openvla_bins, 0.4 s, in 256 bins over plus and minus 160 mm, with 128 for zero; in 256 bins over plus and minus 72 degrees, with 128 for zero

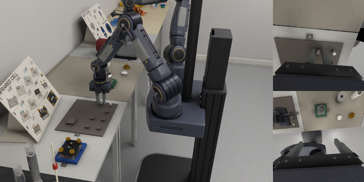R -46 -288 1683, -1 87 50, 20 -48 85, 110. L -199 58 1656, -1 87 50, 98 11 -17, 24. Base. Camera 900, 1 -87 -50

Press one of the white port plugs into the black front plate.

128 128 128 128 128 128 255 128 128 127 128 128 128 0 128 128 128
